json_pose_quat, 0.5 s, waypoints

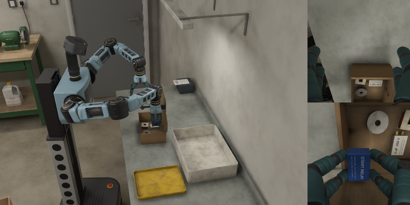R 510 -72 134, -1 -1 -100, -10 100 -1, 28, tips 18 -22 130, 19 22 131, -19 22 131, -19 -22 130. L 412 231 170, 0 0 -100, 100 9 0, 112, tips 19 66 131, 19 -66 131, -19 -66 131, -19 67 131. Base. Camera 522 -1576 1222, -1 85 -53, 100 0 -2
{"right": {"position": [0.510, -0.072, 0.134], "rotation": [0.004, 0.048, -0.999, 0.005], "gripper": 0.028, "thumb": [0.018, -0.022, 0.130], "index": [0.019, 0.022, 0.131], "middle": [-0.019, 0.022, 0.131], "ring": [-0.019, -0.022, 0.130]}, "left": {"position": [0.412, 0.231, 0.170], "rotation": [0.000, 0.674, 0.739, 0.000], "gripper": 0.112, "thumb": [0.019, 0.066, 0.131], "index": [0.019, -0.066, 0.131], "middle": [-0.019, -0.066, 0.131], "ring": [-0.019, 0.067, 0.131]}, "base": [0.000, 0.000, 0.000]}

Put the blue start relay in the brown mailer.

{"right": {"position": [0.515, -0.033, 0.031], "rotation": [0.000, 0.049, -0.999, 0.000], "gripper": 0.013, "thumb": [0.019, -0.008, 0.126], "index": [0.019, -0.001, 0.122], "middle": [-0.019, 0.000, 0.122], "ring": [-0.019, 0.000, 0.122]}, "left": {"rotation": [0.001, 0.674, 0.739, -0.001], "ring": [-0.019, 0.066, 0.131]}}
